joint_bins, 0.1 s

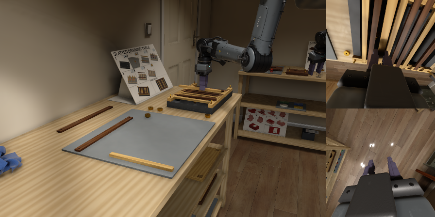R joints -14 8 10 114 -4 -83 3, 408 -378 144, 29 -20 -94, -11 -98 18, 40. L joints 2 4 -1 95 29 -98 15, 434 304 100, -1 0 -100, 69 -72 -1, 16. Torso joints 668. Base. Camera -825 956 469, 89 -31 -32, -33 -94 0

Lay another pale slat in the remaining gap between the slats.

128 128 128 128 128 128 128 109 138 126 121 116 128 130 134 30 128 128 128 128
